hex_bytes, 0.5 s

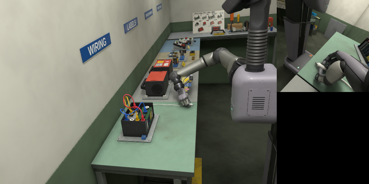R 230 675 1248, 43 90 -9, -21 0 -98, 5, tips 15 26 90, 15 51 92, 5 36 62, -9 34 55. Base. Camera 1523, -5 40 91, 99 12 0

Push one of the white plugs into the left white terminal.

800800800800800800FFF8138807B581477F7AE7F98007D58007FF7E3800800800
